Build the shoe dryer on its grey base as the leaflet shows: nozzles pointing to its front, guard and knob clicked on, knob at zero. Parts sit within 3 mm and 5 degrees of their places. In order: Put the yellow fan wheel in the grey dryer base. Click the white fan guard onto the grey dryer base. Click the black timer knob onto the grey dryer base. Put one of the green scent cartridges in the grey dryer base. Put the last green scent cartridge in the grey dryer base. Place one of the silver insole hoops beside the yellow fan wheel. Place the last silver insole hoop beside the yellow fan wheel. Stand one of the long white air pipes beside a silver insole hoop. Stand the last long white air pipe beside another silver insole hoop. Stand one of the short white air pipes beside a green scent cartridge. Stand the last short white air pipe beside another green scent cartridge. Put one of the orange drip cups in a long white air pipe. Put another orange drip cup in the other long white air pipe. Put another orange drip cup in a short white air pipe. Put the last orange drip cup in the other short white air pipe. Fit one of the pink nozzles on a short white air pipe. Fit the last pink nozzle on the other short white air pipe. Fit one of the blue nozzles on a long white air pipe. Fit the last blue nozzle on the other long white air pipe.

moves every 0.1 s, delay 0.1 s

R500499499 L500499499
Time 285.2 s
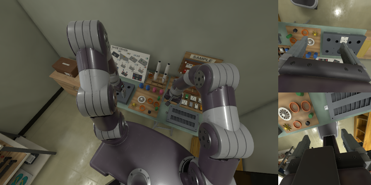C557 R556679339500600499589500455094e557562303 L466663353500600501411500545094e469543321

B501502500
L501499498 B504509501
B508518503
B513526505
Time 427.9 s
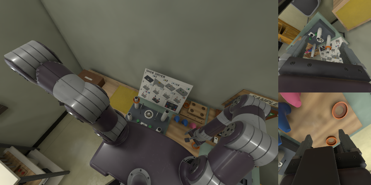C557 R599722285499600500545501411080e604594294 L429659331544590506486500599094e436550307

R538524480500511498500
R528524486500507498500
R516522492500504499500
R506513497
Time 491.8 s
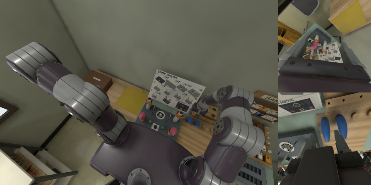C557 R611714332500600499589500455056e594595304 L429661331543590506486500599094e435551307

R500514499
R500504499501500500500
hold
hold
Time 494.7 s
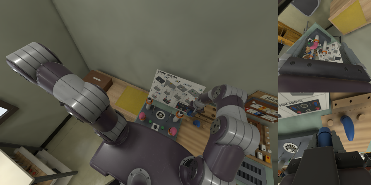C557 R604710337500600500589500455040e591594306 L429661331544590506486500599094e435551307

R465465522
R461468520
R457472517
R453475514
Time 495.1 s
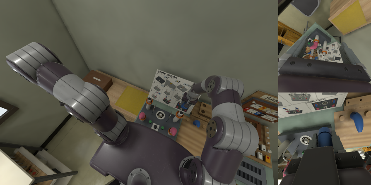C557 R591697345500600500590500456040e579582307 L429661331543590506486500599094e435551307

R450478510
R449480508
R449482506
R448484504
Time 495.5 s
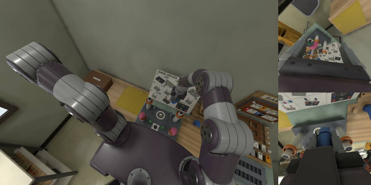C557 R567687351501600500590499456040e565576308 L429661331543590506486500599094e436551307

R447486503
R447486502
R446486502
R448487502500501501500
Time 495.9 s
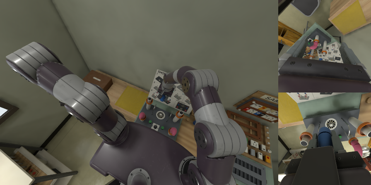C557 R544681353501600500590499456040e552572306 L429661331543590506486500599094e436551307

R453490501
R461494500500501501500
R473503500
R486510501
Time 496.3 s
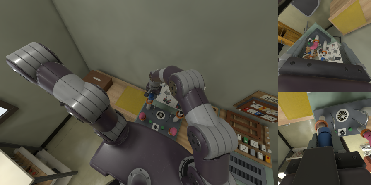C557 R525678354501600500589499454040e541572305 L429661331544590506486500599094e436551307

R495508500
hold
hold
R500499498
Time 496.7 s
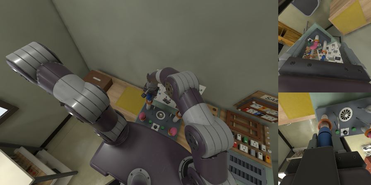C557 R523681354500600500589500454040e538575306 L429661331544590506486500599094e436551307

hold
hold
R501500500
R503501501
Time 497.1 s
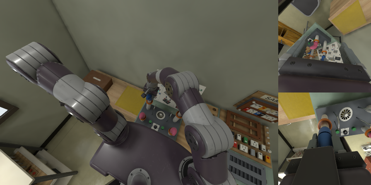C557 R523681354500600500589500454040e538575306 L429661331544590506486500599094e436551307

R503503501500499500500
R502504500
R501504499
R500505499
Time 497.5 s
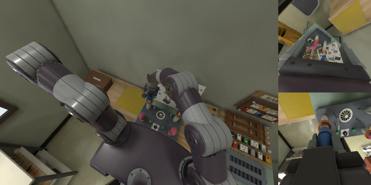C557 R523683355500600500589500455040e538577307 L429661331544590506486500599094e436551307

R500505498
R501505498
R501504499
R501504499
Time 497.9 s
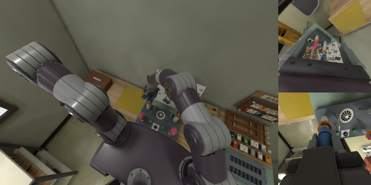C557 R523685355500600500589500455040e538578308 L429661331544590506486500599094e436551307

R500504499
R500505499
R500505499
R501505499
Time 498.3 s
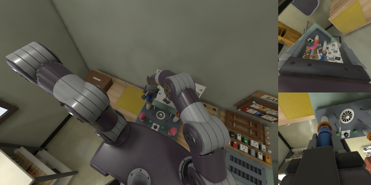C557 R523688355500600500589500455040e538580308 L429661331544590506486500599094e436551307

R501504499
R501504499
R501505498
R501499499
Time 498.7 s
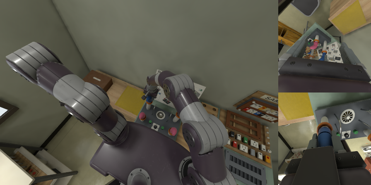C557 R523689355500600500589500455040e538582309 L429661331544590506486500599094e436551307

hold
hold
hold
hold
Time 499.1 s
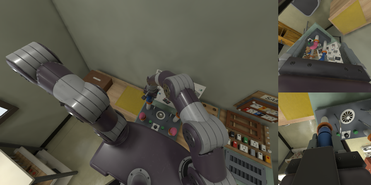C557 R523689355500600500589500455040e538581309 L429661331544590506486500599094e436551307

hold
R500499498500500500525
hold
hold
hold
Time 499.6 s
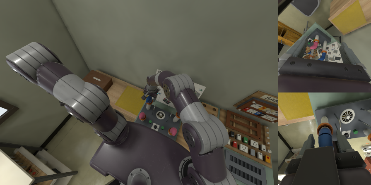C557 R523689355500600500589500455065e538581309 L429661331544590506486500599094e436551307

hold
hold
hold
hold
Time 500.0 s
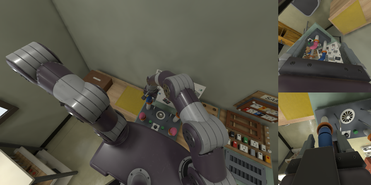C557 R523689355500600500589500455065e538581309 L429661331544590506486500599094e436551307

R501500499
hold
R501491499
R501477499
R502465498
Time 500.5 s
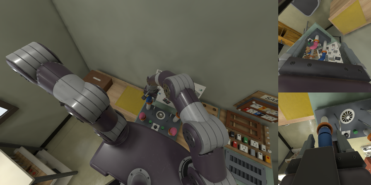C557 R523688355500600500589500455065e538580308 L429661331544590506486500599094e436551307

R505458497
R513460495
R521469492500499500497
R531481489500498500497
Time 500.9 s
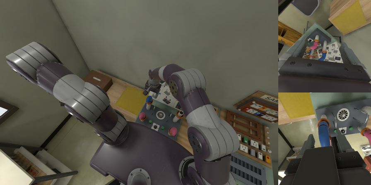C557 R526672354500600500589500455065e541569303 L429661331544590506486500599094e436551307

R541493486
R547503485499499500500
R549511485
R549516485
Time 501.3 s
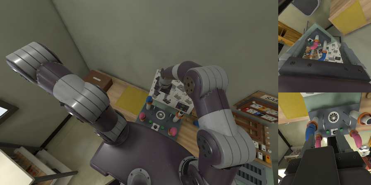C557 R542668349499600500590501457062e550562299 L429661331544590506486500599094e436551307

R548520484
R548521484
R548521484
R548521484500501499500
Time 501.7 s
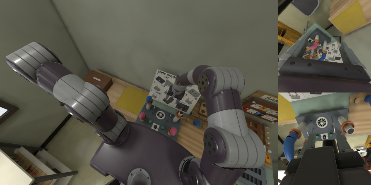C557 R562676343499600500590501457062e561563300 L429661331544590506486500599094e436551307

R548521484
R548522484500501499500
R547521485500502498500
R548521484
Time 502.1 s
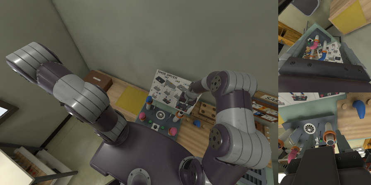C557 R583685337499600500590501456062e574569301 L429661331544590506486500599094e436551307

R548521484500501499500
R548522484
R547523484500501499500
R545525484
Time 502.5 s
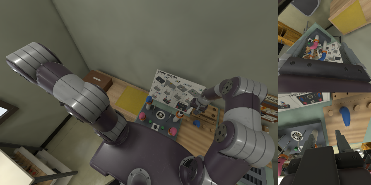C557 R603694331499600500589501455062e588576300 L429661331544590506486500599094e435551307

R543529485
R538535487
R531540489
R521539492
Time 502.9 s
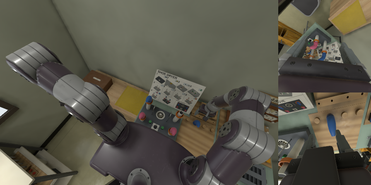C557 R621707325499600500589501454062e601589298 L429661331544590506486500599094e435551307

R511532496
R504520498
R501508498
R500501498
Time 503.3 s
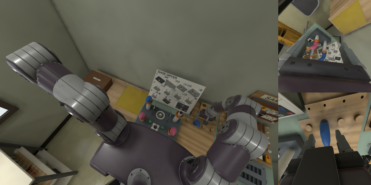C557 R626721323499600499589500454062e605602297 L429661331543590506486500599094e435551307

hold
R500500499
R500506500
R499515501500499500500
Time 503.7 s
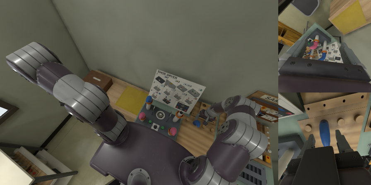C557 R627721323500600500589500454062e605603297 L429661331544590506486500599094e435551307

R499523501
R499527500
R500526499
R500524498
